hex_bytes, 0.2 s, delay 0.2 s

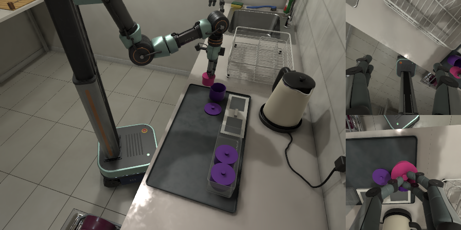R 172 589 824, 0 100 0, 31 0 95, 1, tips 0 -8 145, 12 15 147, -12 4 145. L 230 435 1184, 0 100 0, 21 0 -98, 126, tips 0 75 145, 12 -74 147, -12 -74 147. Base. Camera 726, 0 73 69, 100 0 0

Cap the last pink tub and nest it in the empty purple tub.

72D7E381D7F27FE7F2FFF800800800800800800800800800804805801800800800000800800800800800800800800800800800800
